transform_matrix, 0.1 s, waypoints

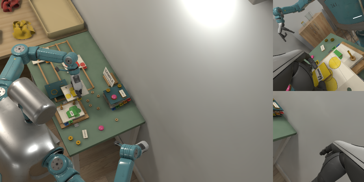R 468 -413 175, 0 0 -100, 100 -9 0, 72, tips 15 -12 123, 16 106 124, 6 44 74. L 486 119 105, 0 1 -100, 26 97 0, 23, tips 16 -20 107, 17 -72 108, 6 -44 63. Base. Camera -115 -720 1665, 47 33 -82, 70 -70 12
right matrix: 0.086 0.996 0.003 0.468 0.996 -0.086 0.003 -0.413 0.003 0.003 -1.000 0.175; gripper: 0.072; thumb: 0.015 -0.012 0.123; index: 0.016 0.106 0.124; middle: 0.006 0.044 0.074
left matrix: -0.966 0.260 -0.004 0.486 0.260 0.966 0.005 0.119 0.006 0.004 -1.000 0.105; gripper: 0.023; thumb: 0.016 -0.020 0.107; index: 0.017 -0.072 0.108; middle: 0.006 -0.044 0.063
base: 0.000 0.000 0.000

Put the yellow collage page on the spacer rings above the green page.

right matrix: 0.086 0.996 0.004 0.468 0.996 -0.086 0.003 -0.413 0.003 0.004 -1.000 0.175; gripper: 0.071
left matrix: -0.969 0.246 -0.005 0.411 0.246 0.969 0.000 0.069 0.005 -0.001 -1.000 0.102; gripper: 0.008; thumb: 0.017 -0.030 0.104; index: 0.018 -0.062 0.104
